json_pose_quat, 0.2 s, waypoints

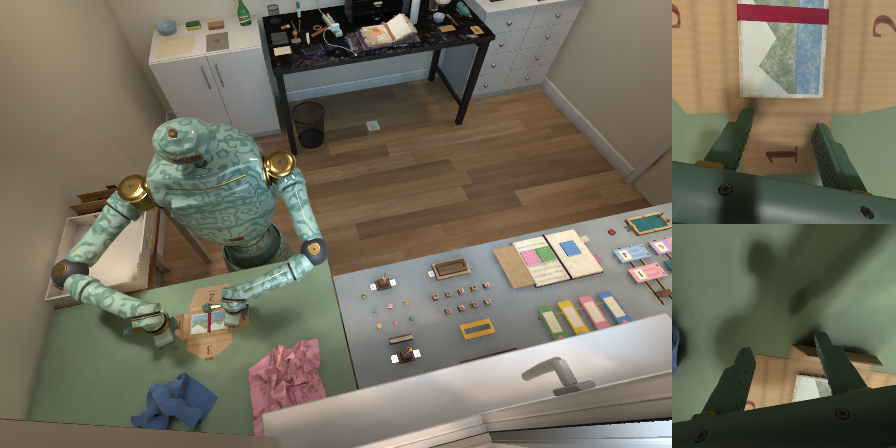R 509 -231 49, 7 -6 -100, -95 -31 -5, 57. L 461 -27 16, -8 -26 -96, -97 24 2, 56. Base. Camera 918 303 1203, -54 8 -84, 20 98 -4
{"right": {"position": [0.509, -0.231, 0.049], "rotation": [0.005, 0.808, -0.587, 0.048], "gripper": 0.057}, "left": {"position": [0.461, -0.027, 0.016], "rotation": [0.112, 0.613, -0.778, 0.078], "gripper": 0.056}, "base": [0.000, 0.000, 0.000]}

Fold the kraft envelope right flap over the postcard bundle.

{"right": {"position": [0.510, -0.221, 0.037], "rotation": [-0.010, 0.838, -0.545, 0.038]}, "left": {"position": [0.460, -0.029, 0.010], "rotation": [0.118, 0.612, -0.779, 0.071]}, "base": [0.000, 0.000, -0.001]}
